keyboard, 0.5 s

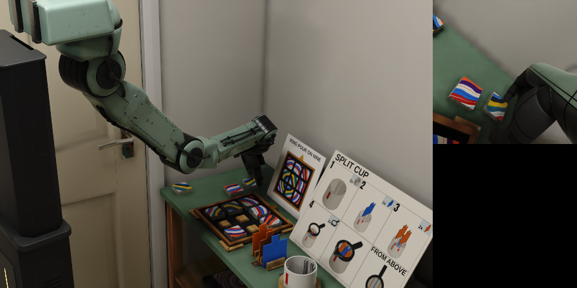R 134 1108 1994, 19 98 6, -32 1 95, 39, tips 19 16 149, 20 96 150, 8 53 90, -13 48 79. Camera 1962, 0 44 90, 100 -1 0

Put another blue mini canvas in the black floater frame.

> a4 f3 w22
